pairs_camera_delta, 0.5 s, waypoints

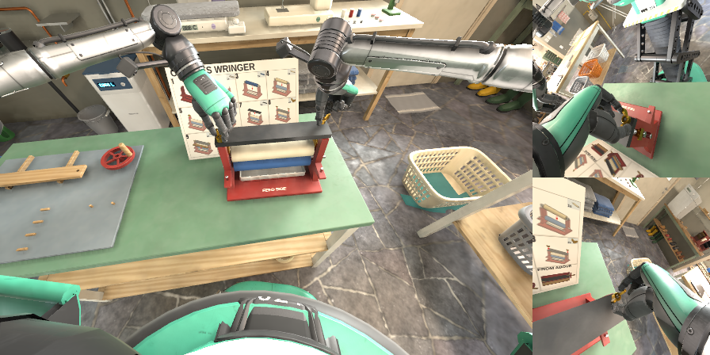R 156 -166 516, 0 58 82, 63 -63 44, 14, tips 14 26 125, 15 66 125, 6 44 74, -10 40 66, -22 39 59. L -119 -107 476, 3 58 82, -77 -51 39, 13, tips 15 -27 124, 15 -65 125, 6 -43 74, -10 -40 66, -21 -39 60. Base. Head 6 50. Camera 546, -1 -58 -82

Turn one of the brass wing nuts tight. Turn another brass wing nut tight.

R: position x=+0 y=-12 z=-17 rotation rx=+0.1 ry=+15.1 rz=+19.8 grip=-1 thumb thumb_x=+2 thumb_y=+2 thumb_z=+0 index index_x=+0 index_y=+0 index_z=+0 middle middle_x=+0 middle_y=+0 middle_z=+1 ring ring_x=+0 ring_y=+0 ring_z=+0 little little_x=+0 little_y=+0 little_z=+0 | L: position x=-1 y=-12 z=-17 rotation rx=+0.3 ry=+13.9 rz=+20.7 grip=-2 thumb thumb_x=-1 thumb_y=-1 thumb_z=+0 index index_x=+1 index_y=+0 index_z=+0 middle middle_x=+0 middle_y=+0 middle_z=+0 ring ring_x=+0 ring_y=+0 ring_z=+0 little little_x=+0 little_y=+0 little_z=-1 | base forward=+0 left=+0 turn_left=+0.0
